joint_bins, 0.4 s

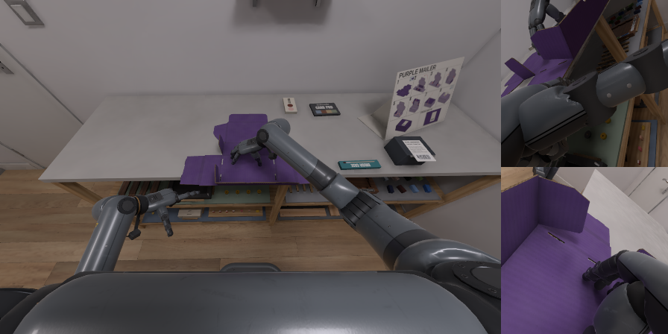R joints 35 21 -39 87 61 -68 -38, 562 15 817, 1 3 -100, 16 99 3, 96, tips 17 -11 122, 29 106 123, 6 108 124, -18 107 121. L joints -29 25 6 126 60 -66 -51, 369 288 772, 9 -9 -99, -66 74 -13, 71, tips 125 -4 34, 33 -143 96, 6 -40 65, -13 -37 59. Torso joints 663. Base. Head 0 55. Camera 120 0 1407, 58 0 -82, 0 -100 0

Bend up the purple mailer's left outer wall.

128 128 128 128 128 128 128 255 128 128 128 128 128 128 128 128 128 128 128 128 132 114 115 111 108 150 132 190 128 128 128 128 128 128 128 128 128 128 128 128 128 128 128 128 128 128
